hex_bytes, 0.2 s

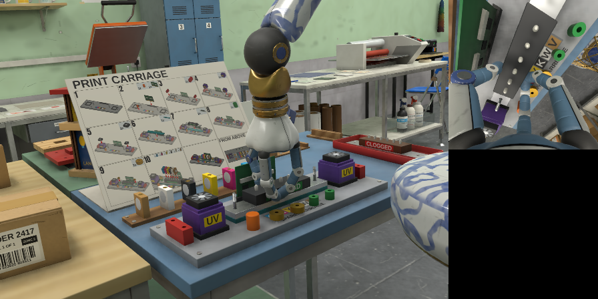R 71 273 741, 2 99 12, 53 9 -84, 23, tips 0 -44 145, 6 6 144, -3 6 145. Base. Camera 304, -2 24 97, 100 8 0

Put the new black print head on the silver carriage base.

8027FB7DA800800800BF5800800800800800800800800800800800800
